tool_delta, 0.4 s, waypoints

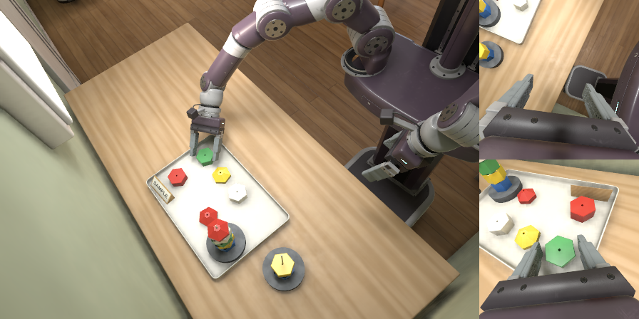R -242 890 543, -23 64 -73, -95 1 31, 67. L 226 708 383, -37 90 22, 62 6 78, 94. Base. Camera 923, -12 86 50, 99 14 0

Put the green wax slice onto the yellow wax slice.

R497500502500500500500 L500500500 B500500500
